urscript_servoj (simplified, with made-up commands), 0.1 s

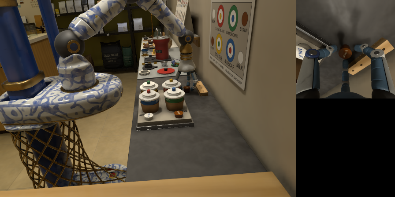R joints -34 53 -19 89 22 41 -4, 549 184 33, 1 -1 -100, 99 15 1, 50, tips 0 -33 147, 29 17 147, -29 16 147. Torso joints 529. Base. Camera 369 -808 453, -3 90 -43, 100 -1 -9
servoj([-0.5885, 0.9294, -0.3297, 1.5500, 0.3895, 0.7233, -0.0652])
rq_move(165)
set_thumb([0.000, -0.033, 0.147])
set_index([0.029, 0.017, 0.147])
set_middle([-0.029, 0.016, 0.147])
set_torso([0.529])
set_base([0.000, 0.000, 0.0000])

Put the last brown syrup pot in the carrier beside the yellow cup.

servoj([-0.5886, 0.9286, -0.3296, 1.5516, 0.3895, 0.7223, -0.0655])
rq_move(176)
set_thumb([0.000, -0.028, 0.147])
set_index([0.024, 0.014, 0.147])
set_middle([-0.024, 0.014, 0.147])
set_base([0.000, 0.000, 0.0001])
